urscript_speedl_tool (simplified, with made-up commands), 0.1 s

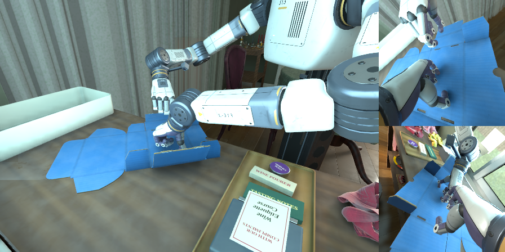R -71 304 641, 3 99 -11, 26 -11 -96, 30, tips 16 16 107, 16 78 108, 6 44 74, -10 40 66, -22 39 60. L -44 370 533, 10 99 9, 71 -1 -70, 30, tips 16 -15 107, 16 -78 107, 6 -44 74, -10 -40 66, -22 -39 60. Camera 1099, 1 47 88, 100 -2 0

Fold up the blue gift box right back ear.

right: speedl(in_tool([-0.175, -0.122, 0.050, 0.00, 0.00, 0.00]), a=5)
right: rq_move(174)
right: set_thumb([0.000, 0.000, 0.000])
right: set_index([0.000, 0.000, 0.000])
right: set_middle([0.000, 0.000, 0.000])
right: set_ring([0.000, 0.000, 0.000])
right: set_little([0.000, 0.000, 0.000])
left: speedl(in_tool([0.000, 0.000, 0.000, 0.00, 0.00, 0.00]), a=5)
left: rq_move(173)
left: set_thumb([0.000, 0.000, 0.000])
left: set_index([0.000, 0.000, 0.000])
left: set_middle([0.000, 0.000, 0.000])
left: set_ring([0.000, 0.000, 0.000])
left: set_little([0.000, 0.000, 0.000])
